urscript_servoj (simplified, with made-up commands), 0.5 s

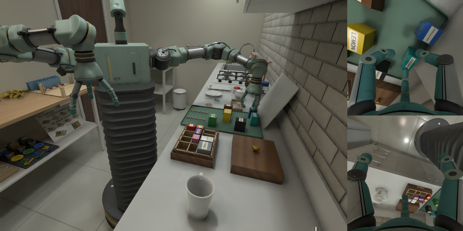R joints 108 33 -86 112 -112 119 86, 422 -121 283, 0 0 -100, -70 71 0, 142, tips 0 -82 146, 71 41 146, -71 41 146. L joints 51 101 -69 75 -104 89 60, 247 727 107, 0 -1 -100, -39 92 -1, 52, tips 0 34 146, 29 -17 147, -29 -17 146. Torso joints 461. Base. Camera 1082 -7 533, -86 25 -44, 27 96 1
right: servoj([1.8854, 0.5765, -1.5004, 1.9600, -1.9465, 2.0828, 1.4947])
right: rq_move(0)
right: set_thumb([0.000, -0.082, 0.146])
right: set_index([0.071, 0.041, 0.146])
right: set_middle([-0.071, 0.041, 0.146])
left: servoj([0.8819, 1.7641, -1.1995, 1.3058, -1.8122, 1.5560, 1.0445])
left: rq_move(162)
left: set_thumb([0.000, 0.034, 0.146])
left: set_index([0.029, -0.017, 0.147])
left: set_middle([-0.029, -0.017, 0.146])
set_torso([0.461])
set_base([0.000, 0.000, 0.0000])

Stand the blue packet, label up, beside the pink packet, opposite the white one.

right: servoj([1.8850, 0.5770, -1.5011, 1.9599, -1.9469, 2.0825, 1.4939])
right: rq_move(1)
left: servoj([0.8504, 1.7240, -1.2383, 1.0076, -1.7268, 1.5563, 0.8537])
left: set_middle([-0.030, -0.017, 0.147])
